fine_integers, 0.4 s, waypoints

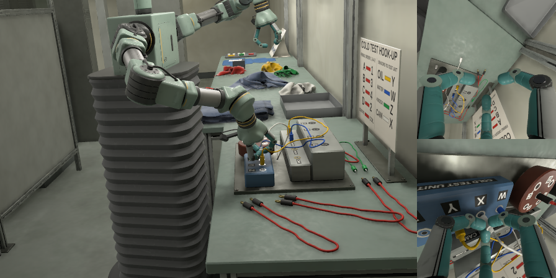R 477 -260 83, 19 50 -84, 30 79 54, 8, tips 0 -10 129, 12 4 133, -12 5 133. L 475 292 371, 26 4 -97, 33 94 13, 44, tips 0 30 133, 26 -15 132, -26 -15 133. Base. Camera 654 -1609 561, -24 92 -29, 97 23 -8
47738,-26008,8301,5260,28762,8421,822,0,-1014,12857,1218,449,13254,-1235,471,13261,47544,29230,37144,5054,28465,1266,4374,0,3015,13253,2572,-1477,13240,-2577,-1497,13256,0,0,0

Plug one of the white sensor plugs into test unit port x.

47784,-26203,7701,5385,29420,6658,0,0,-572,12636,-206,-145,12217,197,-123,12218,47603,29190,37115,5068,28574,1233,4377,0,3083,13300,2582,-1474,13232,-2598,-1465,13248,-5,-6,-6
